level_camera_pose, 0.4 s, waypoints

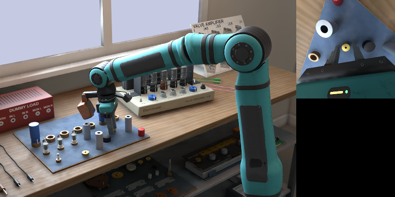R -133 734 1403, 12 99 -1, -11 0 -99, 39. Camera 762, 0 40 92, 100 -1 0
R467684601512599499489500401039

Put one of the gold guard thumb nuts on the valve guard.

R467684601512599499490500401000
